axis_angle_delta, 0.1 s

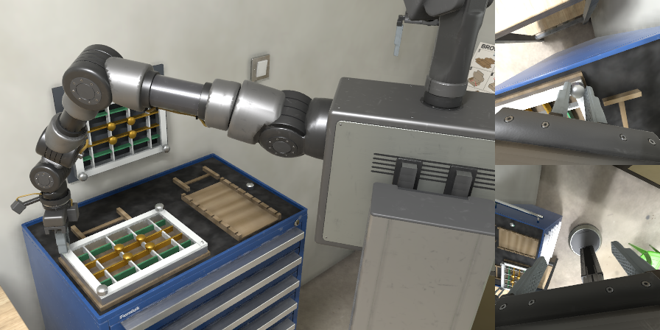R 488 11 497, 0 0 -100, 0 -100 0, 110. L 59 802 49, -1 0 -100, 91 41 0, 23. Base. Camera -797 114 850, 85 22 -49, 26 -96 3

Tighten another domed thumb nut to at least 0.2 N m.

right position: 0.0 0.1 0.0
left position: 0.0 0.0 0.0; rotation: 0.00 0.00 -1.00 29.9; gripper: 0.0
base: 0.0 0.0 0.0
